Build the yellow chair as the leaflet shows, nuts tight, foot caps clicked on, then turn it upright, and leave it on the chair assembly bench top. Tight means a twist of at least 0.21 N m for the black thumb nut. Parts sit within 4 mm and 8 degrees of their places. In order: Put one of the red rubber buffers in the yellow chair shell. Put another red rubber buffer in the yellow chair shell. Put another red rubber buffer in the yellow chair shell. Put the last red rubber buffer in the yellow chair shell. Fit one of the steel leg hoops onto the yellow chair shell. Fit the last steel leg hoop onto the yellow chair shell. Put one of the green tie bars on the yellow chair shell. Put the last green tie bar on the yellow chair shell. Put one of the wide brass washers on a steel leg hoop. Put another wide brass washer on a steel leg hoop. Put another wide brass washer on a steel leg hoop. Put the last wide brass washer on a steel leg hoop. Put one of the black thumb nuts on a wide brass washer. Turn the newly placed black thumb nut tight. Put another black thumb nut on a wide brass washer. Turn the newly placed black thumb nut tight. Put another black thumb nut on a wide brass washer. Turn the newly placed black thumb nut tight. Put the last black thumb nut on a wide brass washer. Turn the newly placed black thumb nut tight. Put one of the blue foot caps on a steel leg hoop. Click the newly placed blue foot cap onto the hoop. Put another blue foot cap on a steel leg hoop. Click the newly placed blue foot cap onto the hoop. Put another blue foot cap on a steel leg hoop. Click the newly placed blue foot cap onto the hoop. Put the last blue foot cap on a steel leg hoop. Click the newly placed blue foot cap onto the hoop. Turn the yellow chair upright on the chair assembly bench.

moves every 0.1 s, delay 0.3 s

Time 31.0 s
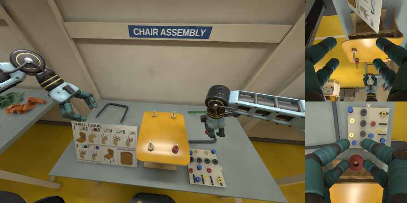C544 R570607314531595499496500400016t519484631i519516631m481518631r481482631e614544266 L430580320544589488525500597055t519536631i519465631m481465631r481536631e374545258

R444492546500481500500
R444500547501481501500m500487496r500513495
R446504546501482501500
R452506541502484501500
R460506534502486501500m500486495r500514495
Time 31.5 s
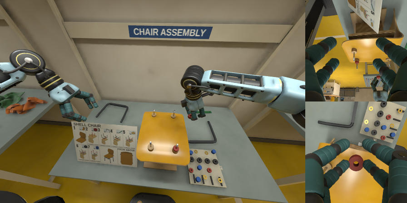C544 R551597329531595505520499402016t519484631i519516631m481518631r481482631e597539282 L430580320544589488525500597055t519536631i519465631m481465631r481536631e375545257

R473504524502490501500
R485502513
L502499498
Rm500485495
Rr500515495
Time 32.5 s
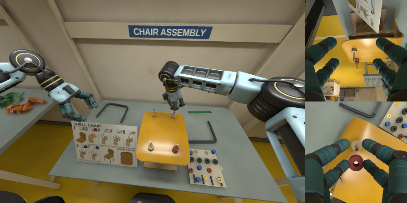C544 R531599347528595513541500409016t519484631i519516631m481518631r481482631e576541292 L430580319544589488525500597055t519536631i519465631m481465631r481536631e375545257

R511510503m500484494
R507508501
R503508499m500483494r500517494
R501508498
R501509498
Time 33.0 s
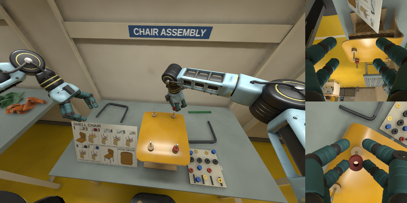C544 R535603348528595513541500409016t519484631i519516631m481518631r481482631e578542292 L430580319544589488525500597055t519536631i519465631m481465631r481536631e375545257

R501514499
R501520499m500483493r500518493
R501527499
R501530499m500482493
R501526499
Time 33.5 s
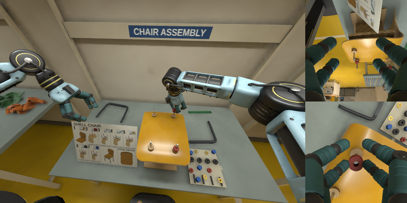C544 R535606348528595513541500409016t519484631i519516631m481518631r481482631e579544292 L430580319544589488525500597055t519536631i519465631m481465631r481536631e375545257

R501520499t500494500i500506500m500488494r500513494
R501512499t500491500i500509500m500492495r500508495
Ri500508500m500494495r500507495
Rm500494496r500505496
Rm500495497r500504497
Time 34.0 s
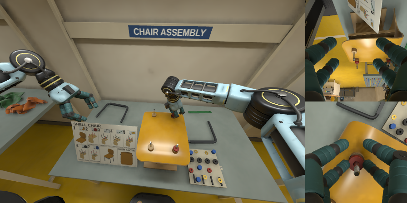C544 R535617348528595513541500409022t519480631i519519631m481518631r481482631e578549293 L430580319544589488525500597055t519536631i519465631m481465631r481536631e375545257

Rm500497498r500503498
Rm500498499r500502499
Rm500499500r500501500
Rm500500501r500499500
Rm500501501r500498501
Rm500501501r500497501
Rm500502501r500496502
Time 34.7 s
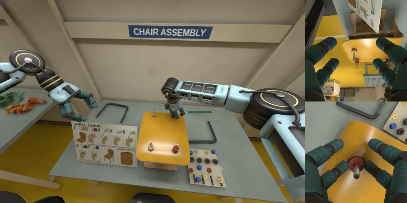C544 R535618348528595513541500409034t519475631i519525631m481520629r481481629e578550293 L430580319544589488525500597055t519536631i519465631m481465631r481536631e375545257

Rm500504501r500496501
R501494498m500504501r500496501
R501484498
R501470498
R502457498
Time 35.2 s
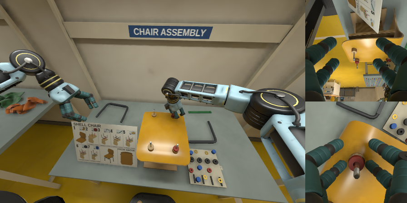C544 R535618348528595513541500409034t519475631i519525631m481523630r481476630e578550293 L430580319544589488525500597055t519536631i519465631m481465631r481536631e375545257

R508452491500504500500
R520456479500511500500
R533467465500518500500r500501500
R544478455499523500500
R550488449499526500500
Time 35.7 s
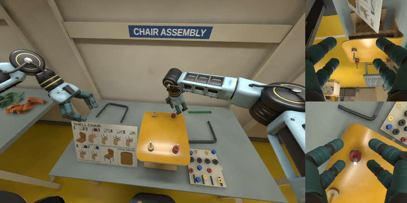C544 R536607348528595513541500409034t519475631i519525631m481525631r481474631e580545292 L430580319544589488525500597055t519536631i519465631m481465631r481536631e375545257

R552496446499528500500
R552505446499529499500t500501500i500499500
R550515447498528499500
R547527450498527499500e538511466
R544539453498524500500e534515466
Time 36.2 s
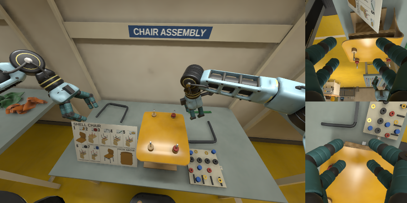C544 R551598331530595505513502401034t519475631i519525631m481525631r481475631e596540283 L430580319544589488525500597055t519536631i519465631m481465631r481536631e374545257

R540548458498522500500
R535556462499520500500
R532559466499519500500
R530561468499517500500
R529561469500517500500
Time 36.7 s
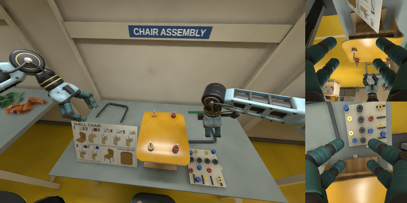C544 R570610311530595493476500403033t519476631i519525631m481525631r481475631e612545269 L430580320544589488525500597055t519536631i519465631m481465631r481536631e374545258

R529562468500516500500
R529562468500516499500
R529562469500516500500e508515482
R528562471500516500500
R525564473501516500500
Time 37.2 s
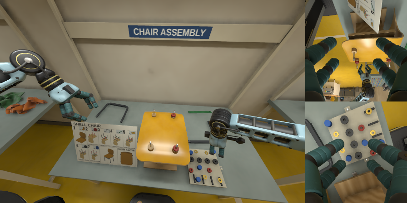C544 R581635299527595486453500411033t519476631i519524631m481525631r481475631e619554259 L430580320544589488525500597055t519536631i519465631m481465631r481536631e374545258

R521565478501515500500
R515566483501513500500
R510560489501511500500
R505550494501508500500
R502535497501505500500
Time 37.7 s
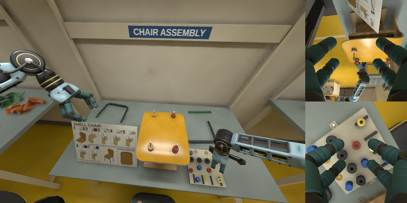C544 R591658289524595480437500422033t519476631i519524631m481525631r481475631e620562254 L430580320544589488525500597055t519536631i519465631m481465631r481536631e374545258

R500520499
hold
hold
hold
hold
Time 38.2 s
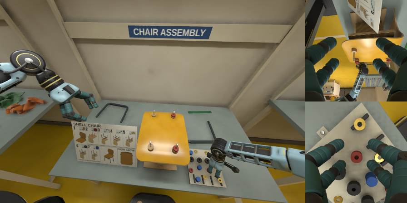C544 R593677286522595477429500430033t519476631i519524631m481525631r481475631e616570258 L430580320544589488525500597055t519536631i519465631m481465631r481536631e374545257

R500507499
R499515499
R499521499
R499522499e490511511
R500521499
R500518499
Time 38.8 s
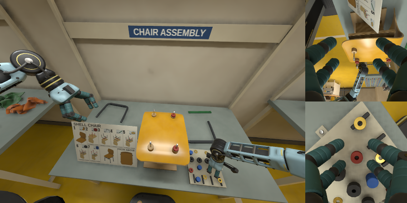C544 R593679286522595478429500430033t519476631i519524631m481525631r481475631e616571259 L430580320544589488525500597055t519536631i519465631m481465631r481536631e374545258

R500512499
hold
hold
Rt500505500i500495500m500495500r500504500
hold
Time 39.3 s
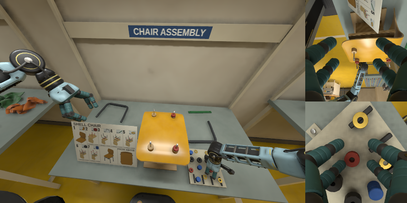C544 R593687286522595478429500430033t519476631i519524631m481525631r481475631e612575262 L430580320544589488525500597055t519536631i519465631m481465631r481536631e374545258

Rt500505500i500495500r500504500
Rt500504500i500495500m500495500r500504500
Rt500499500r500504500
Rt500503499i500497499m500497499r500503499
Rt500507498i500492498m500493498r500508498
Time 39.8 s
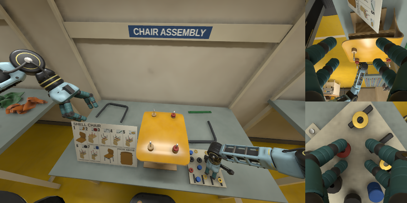C544 R593688286522595478429500430023t519480631i519520631m481521631r481479631e612575263 L430580320544589488525500597055t519536631i519465631m481465631r481536631e374545258

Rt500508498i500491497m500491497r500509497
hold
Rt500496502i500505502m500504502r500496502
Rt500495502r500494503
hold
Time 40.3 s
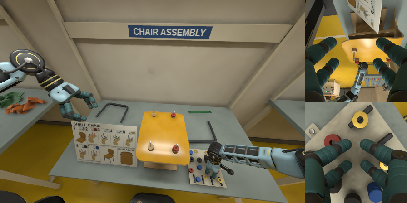C544 R593688286522595478429500430011t519486630i519513630m481515630r481485630e612575263 L430580320544589488525500597055t519536631i519465631m481465631r481536631e374545258

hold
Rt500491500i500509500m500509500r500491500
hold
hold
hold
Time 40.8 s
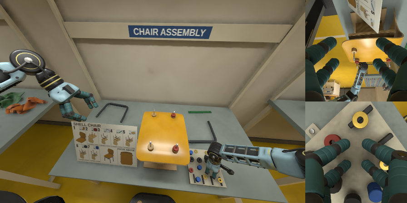C544 R593688286522595478429500430017t519484631i519516631m481517631r481483631e612575263 L430580320544589488525500597055t519536631i519465631m481465631r481536631e374545258

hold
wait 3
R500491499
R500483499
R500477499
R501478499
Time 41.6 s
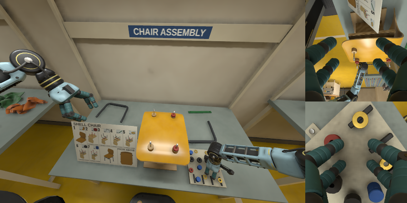C544 R593688286522595478429500430033t519475631i519524631m481525631r481475631e612575263 L430580320544589488525500597055t519536631i519465631m481465631r481536631e374545258

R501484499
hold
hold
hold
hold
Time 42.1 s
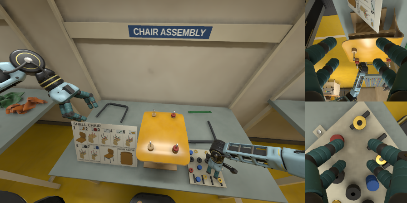C544 R593681286522595478429500430033t519475631i519524631m481525631r481475631e615571260 L430580320544589488525500597055t519536631i519465631m481465631r481536631e374545258

R505496499498506499500
R511493500496511497500
R520490500493519494500
R526490500490523493500
R527493500490524493500
R523497500491521494500
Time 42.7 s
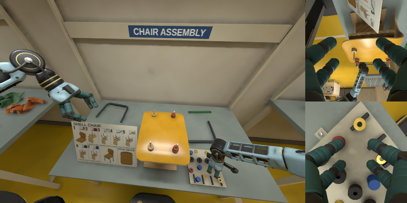C544 R594679286522595476426500433033t519475631i519524631m481525631r481475631e615570260 L430580320544589488525500597055t519536631i519465631m481465631r481536631e374545258

R516499500494514496500
hold
hold
hold
R500500499
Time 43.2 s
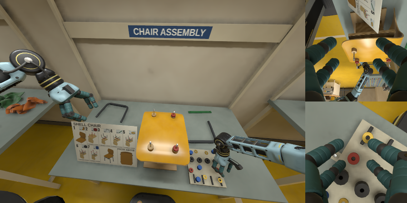C544 R603677286520589458410500457033t519475631i519524631m481525631r481475631e614571261 L430580320544589488525500597055t519536631i519465631m481465631r481536631e374545258

hold
R500504499
R501512499
R501519499
R501522499
R500521499
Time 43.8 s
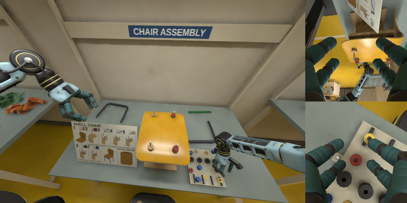C544 R604677286519588457409500459033t519475631i519524631m481525631r481475631e614572262 L430580320544589488525500597055t519536631i519465631m481465631r481536631e374545258

R500520499
R500516499
hold
hold
hold
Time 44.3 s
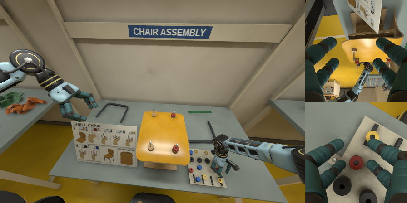C544 R604685286519588457409500459033t519475631i519524631m481525631r481475631e610577264 L430580320544589488525500597055t519536631i519465631m481465631r481536631e374545258

R500500499t500505500i500495500m500495500r500505500
hold
Rt500505500i500495500r500505500
Rt500505500i500495500m500495500r500505500
Rt500502499i500497499m500497499r500503499
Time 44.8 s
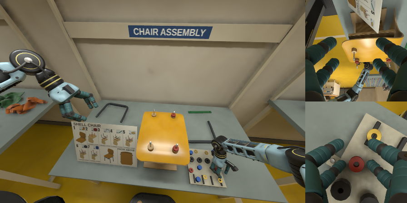C544 R604687286519588457409500459031t519476631i519523631m481524631r481476631e609578265 L430580320544589488525500597055t519536631i519465631m481465631r481536631e374545258

Rt500505498i500492497m500492497r500508497
Rt500505498i500492497m500490497r500509497
Rt500505499i500493498r500509497
hold
Rt500501500
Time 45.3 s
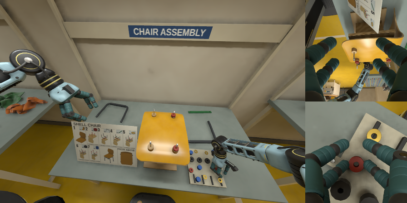C544 R604687286519588457409500459016t519484630i519516630m481519631r481482631e609578265 L430580320544589488525500597055t519536631i519465631m481465631r481536631e374545258

Rt500495502i500507503m500499501r500502501
Rt500495502
Rm500498501
Rm500497500r500503500
hold
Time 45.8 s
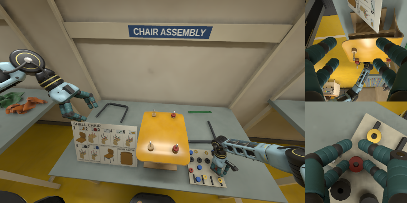C544 R604687286519588457409500459010t519486630i519512630m481518631r481481631e609578265 L430580320544589488525500597055t519536631i519465631m481465631r481536631e374545258

Rm500497499r500504499
R500499499m500496499r500505499
R500490499
R500479499e508485498
R499465501500498500500m500495498r500506498
R496454502500496500500
R490445507500490500500
R483439513499483500500m500494498r500506498
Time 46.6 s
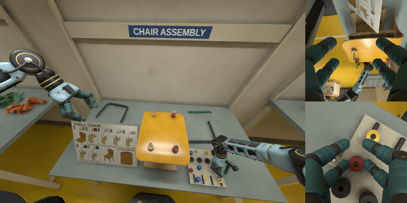C544 R604686286519588457409500459017t519483631i519516631m481518632r481482632e610576264 L430580320544589488525500597055t519536631i519465631m481465631r481536631e374545258

R477436518499477500500
R474434521499473500500m500493498r500506498
R472434523499472500500
R470434523499472500500r500507498e497475511
R468434523499472499500m500492498
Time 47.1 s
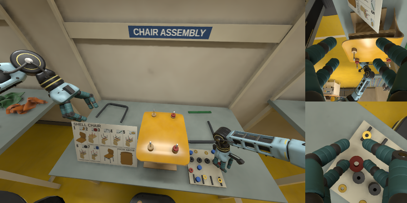C544 R600664290525589461416500445017t519483631i519516631m481519632r481482632e616566261 L430580320544589488525500597055t519536631i519465631m481465631r481536631e374545258

R467435523499473499500r500507497
R466436523499475499500m500492497
R464436523499476500500m500491497
R463437522499477500500r500508497
R463437522500477500500
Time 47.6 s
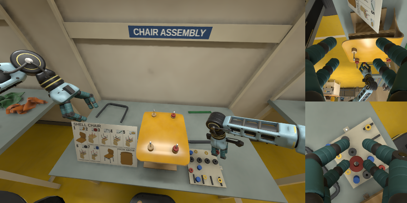C544 R590641298537589472439500421017t519483631i519516631m481518632r481482632e615556264 L430580320544589488525500597055t519536631i519465631m481465631r481536631e374545258

R461439523500477500500m500491497e477467523
R458442525500476500500e469461526
R452449527499477500500r500509498e460454528
R447457529499478500500m500490497e456462528
R442467531500479500500
